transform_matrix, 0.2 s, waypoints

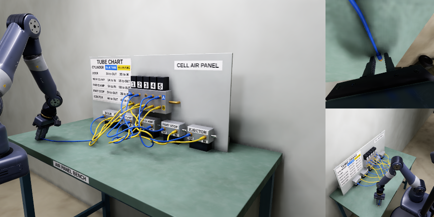R 359 257 19, -18 42 -89, -93 -37 1, 28. Base. Camera -160 -943 390, 77 61 -20, 62 -79 -1
matrix: 0.327 -0.928 -0.178 0.359 -0.826 -0.373 0.423 0.257 -0.459 0.009 -0.889 0.019; gripper: 0.028
base: 0.000 0.000 0.000

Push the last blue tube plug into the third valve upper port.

matrix: 0.330 -0.927 -0.178 0.359 -0.826 -0.375 0.421 0.257 -0.457 0.008 -0.889 0.014
